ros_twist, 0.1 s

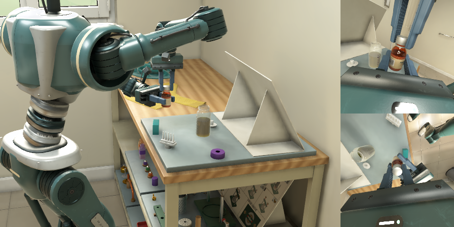R 425 -61 200, -1 0 -100, -83 55 1, 25. L 424 -67 152, 0 -100 1, -100 0 2, 35. Base. Camera -643 -1168 692, 65 67 -36, 72 -70 1

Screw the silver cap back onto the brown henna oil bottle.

right_twist: {linear: {x: 0.000, y: 0.004, z: -0.004}, angular: {x: -0.02, y: -0.01, z: -2.00}}
right_gripper: {position: 0.019}
left_twist: {linear: {x: 0.000, y: 0.000, z: 0.000}, angular: {x: 0.00, y: 0.00, z: 0.00}}
left_gripper: {position: 0.028}
cmd_vel: {linear: {x: 0.000, y: 0.000}, angular: {z: 0.00}}
